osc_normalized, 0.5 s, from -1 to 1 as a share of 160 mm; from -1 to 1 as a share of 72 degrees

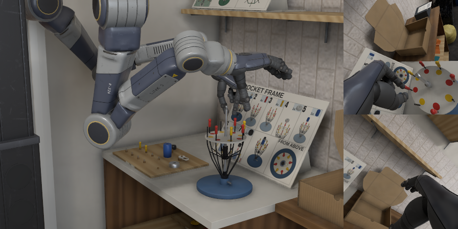R 381 -360 377, 57 -9 -82, 81 -13 57, 96, tips 15 -12 123, 21 106 124, 4 106 125, -13 107 122, -28 104 102. L 578 -59 243, 0 0 -100, -56 83 -1, 2, tips 15 -34 124, 16 -58 127, 6 -43 74, -10 -40 65, -21 -39 59. Base. Camera -487 -1109 597, 60 76 -24, 78 -62 0

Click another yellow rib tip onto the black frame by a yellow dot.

[0.000, 0.005, 0.001, 0.000, 0.000, 0.000, -1.00, 0.000, 0.000, 0.000, 0.000, 0.000, 0.000, 0.000, 0.000, 0.000, 0.000, 0.000, 0.000, 0.000, 0.000, 0.000, -0.084, 0.688, -0.178, -0.002, -0.001, 0.168, 0.86, -0.003, 0.006, -0.002, 0.003, -0.011, 0.001, 0.000, 0.000, 0.000, 0.000, 0.000, 0.010, 0.000, 0.000, 0.000, 0.000, 0.000, 0.000]
